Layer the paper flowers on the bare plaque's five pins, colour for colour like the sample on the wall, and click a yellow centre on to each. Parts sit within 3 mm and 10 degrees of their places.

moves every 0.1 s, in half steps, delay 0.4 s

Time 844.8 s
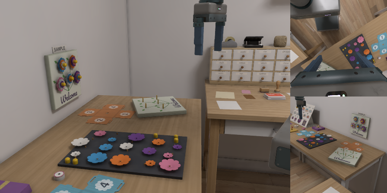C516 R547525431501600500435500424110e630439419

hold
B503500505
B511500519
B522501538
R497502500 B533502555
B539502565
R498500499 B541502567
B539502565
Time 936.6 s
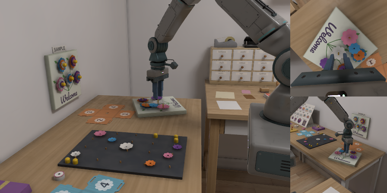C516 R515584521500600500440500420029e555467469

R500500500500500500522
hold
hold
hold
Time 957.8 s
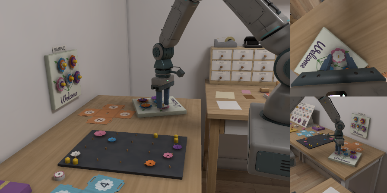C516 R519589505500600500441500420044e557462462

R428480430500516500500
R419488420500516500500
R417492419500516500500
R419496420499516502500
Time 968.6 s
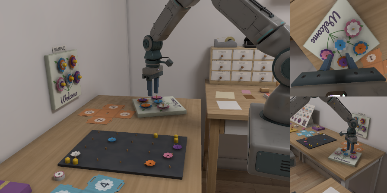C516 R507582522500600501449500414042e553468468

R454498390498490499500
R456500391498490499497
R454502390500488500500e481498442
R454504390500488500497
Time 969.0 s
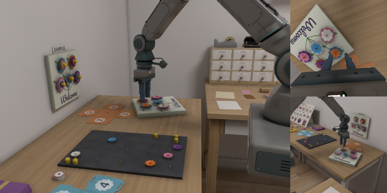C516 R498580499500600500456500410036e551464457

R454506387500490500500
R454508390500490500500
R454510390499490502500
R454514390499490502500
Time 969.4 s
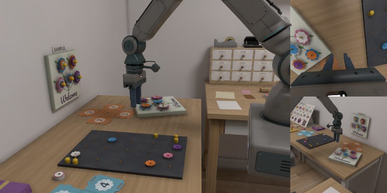C516 R489581477500600500463500407030e548464445

R458518396500490500500
R465522412500492500500
R474524435
R484522463499498502500
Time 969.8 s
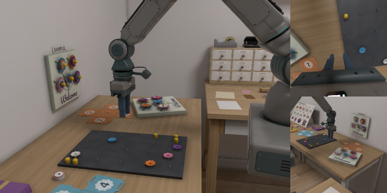C516 R480582454500600500470500405030e543466435

R493514484
R498506496
R500502500500500500500
hold
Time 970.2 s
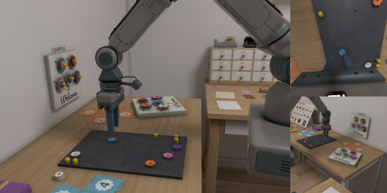C516 R473587438500600500474500403030e539470428

hold
hold
hold
hold
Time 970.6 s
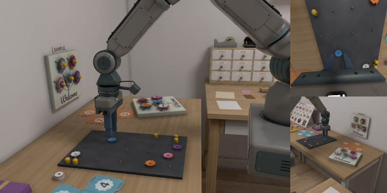C516 R473588436500600500475500403030e538471428

R500504500
R502508501
R502512501
R502512501
R500518500
R500524500
R500522500
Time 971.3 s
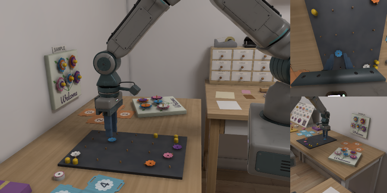C516 R473590436500600500475500403030e538472428

R500514500
hold
hold
R500500500500500500497
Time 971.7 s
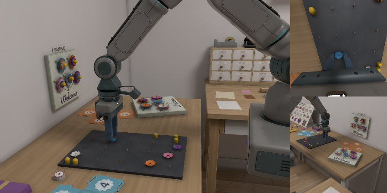C516 R473594437500600500475500403030e536474428

R500500500500500500496
hold
hold
hold
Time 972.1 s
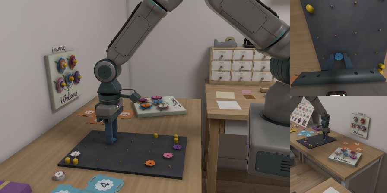C516 R473595436500600500475500403029e536474428

hold
R502496501
R502492501
R500486500
R500480503
R504470511
R510464525
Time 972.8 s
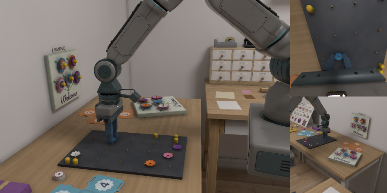C516 R473594437500600500475500403026e536474428

R522464551
R532466577
R539472596
R542480602
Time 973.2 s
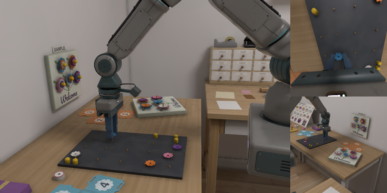C516 R474589439500600500475500403026e539471429

R544486603
R542490604
R542490604
R544492603
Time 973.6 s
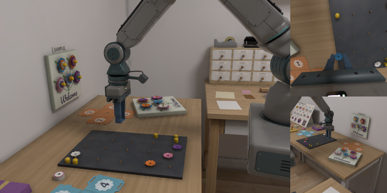C516 R481583456500600500475500403026e545465438

R544494603501500498500
R542496604
R542498604
R542500604
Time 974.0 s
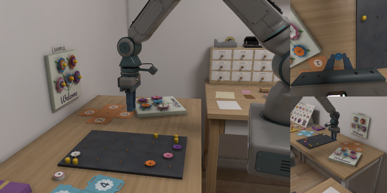C516 R490581477500600500475500403026e549463449

R544500603e512512547
R544502603e511514549
R542502604e513518553
R544506606e513522556
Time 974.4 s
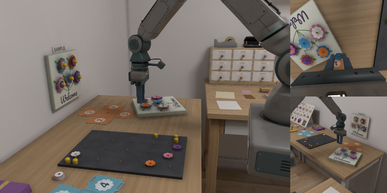C516 R498580499500600500475500403026e553464460

R544510603
R539510596
R533512578
R526516559
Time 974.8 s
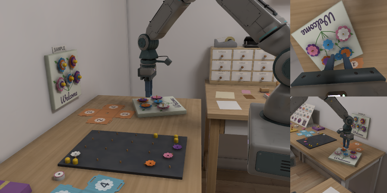C516 R507581520500600500475500403026e555468470

R514514533
R505510515
R500504503
hold
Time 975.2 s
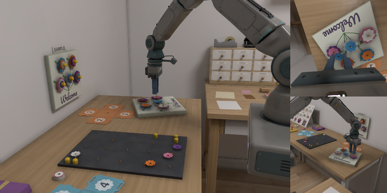C516 R514584537500600500475500403026e558473480

hold
R500500500
hold
hold
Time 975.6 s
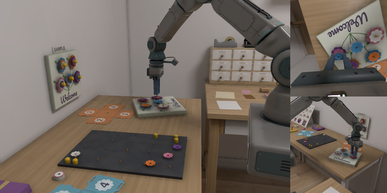C516 R514585539500600500475500403026e557474482

hold
R500502500
R500504500
R500506500
R500506500
R500506500
R500504500
R500504500
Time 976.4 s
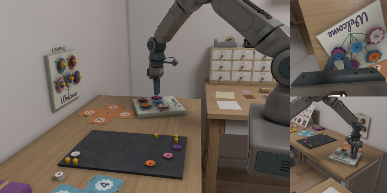C516 R514586539500600500475500403026e557475482

R501504498
hold
hold
R500500500
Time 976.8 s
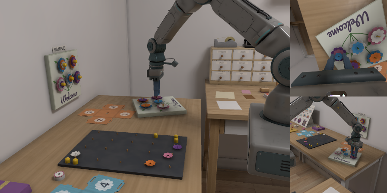C516 R514587539500600500475500403026e557475482

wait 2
R500502500
R500506500
R500508500
R500508500500500500505
hold
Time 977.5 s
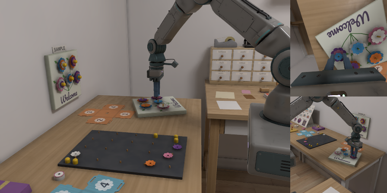C516 R514587539500600500475500403026e557475482

hold
hold
R500486500
R500476497
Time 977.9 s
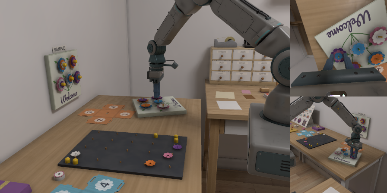C516 R514589539500600500475500403031e557476483

R498472477
R496476455500498500500
R493480425
R492484404500498500500
R490488392
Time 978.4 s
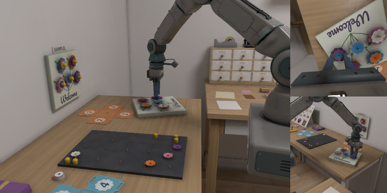C516 R514586538500600500475500403031e557474481

R490490386498498499500
R490492386498498499500
R490494386500498500500
R490496386500498500500
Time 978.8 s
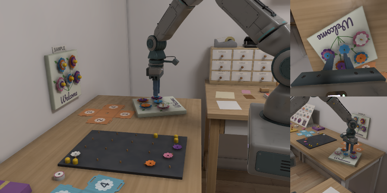C516 R513582522500600500476500403031e559465470

R491498384
R490498386
R490500386499498502500
R490500386
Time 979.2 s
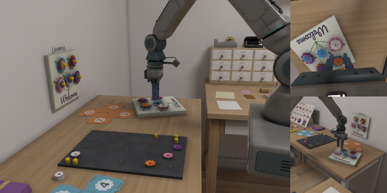C516 R511580499500600501478501403031e559458458

R490500386498498499500
R491502384498498499500
R490502386
R490504386500498500500
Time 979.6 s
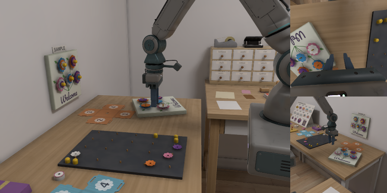C516 R509580475499600500479500402031e560454446

R490504386
R491506384500498500500
R491506387499498502500
R491508387
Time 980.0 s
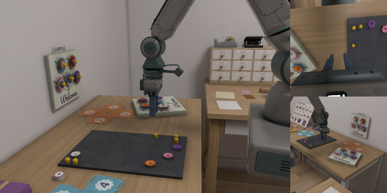C516 R507580452500600500480500402031e560453435

R490510386497498500500
R490514386
R490518392
R493520413500498500500
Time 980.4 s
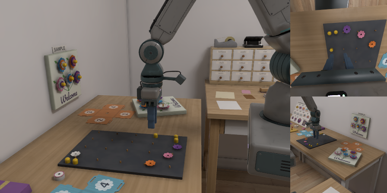C516 R506582429500600501481501402031e559453425

R493520434
R497518463
R499514483
hold
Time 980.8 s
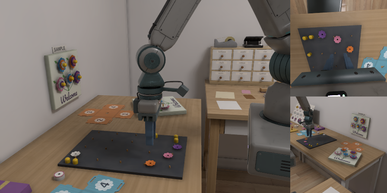C516 R504585406500600500482500402031e556456414

R500502500
hold
hold
hold
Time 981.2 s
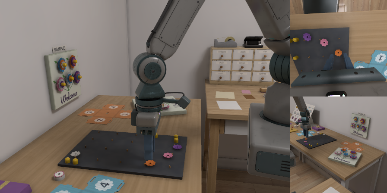C516 R503588399500600500483500402031e554459411

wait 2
R503510503
R505522504
R502528504
R499524502
R500518500
R500512500
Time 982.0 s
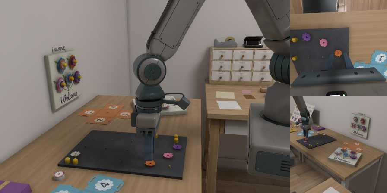C516 R504590400500600500483500402031e553459411

hold
hold
R500500500500500500497
R500500500500500500496
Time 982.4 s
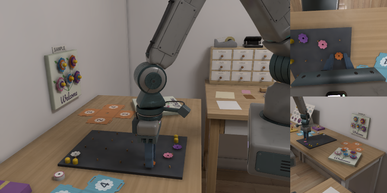C516 R504594400500600500483500402031e551462410

hold
R500500500500500500497
hold
R500500500
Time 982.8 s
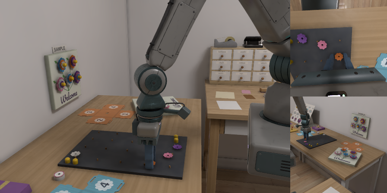C516 R504595400500600500483500402027e550462410

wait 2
R500496500500500500496
R500492500500500500509
R500484500
R500476503
R503466518500502500500
R505462541e527476521
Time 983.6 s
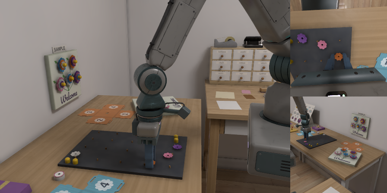C516 R504594400500600500483500402026e551461410

R507464575500502500500e527474536
R509470600500502500509
R512476615
R514482620501502498500
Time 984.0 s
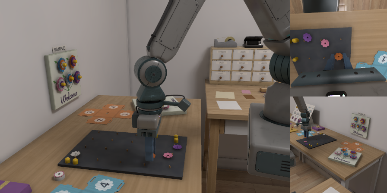C516 R504588404500600500482500402026e555458413

R514486620501502498500
R511490620
R512492621500502500500
R512494621500504500500
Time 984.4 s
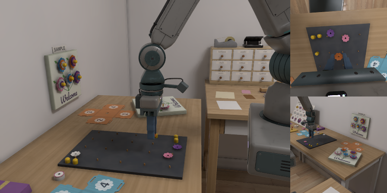C516 R506583425500600500481500402026e559453424

R512494621
R511496620
R511498620503502500500
R512500621
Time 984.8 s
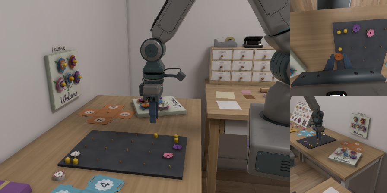C516 R508581450500600499479499402026e561453436

R512500621
R512500621500502500500
R511504620
R512506618500502500500
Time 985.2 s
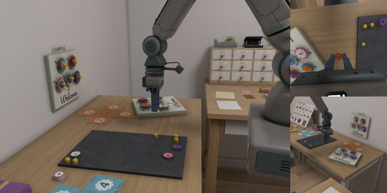C516 R511580474500600500478500403026e561454447

R512508618
R512510615502502501500
R509512597
R507514575
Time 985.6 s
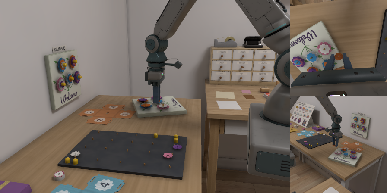C516 R513581499500600500477500403026e560459460

R505514544
R503510521
R500506506
hold
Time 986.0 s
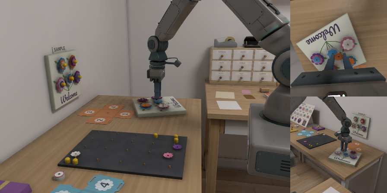C516 R515583519500600500476500403026e559465471

hold
hold
hold
hold
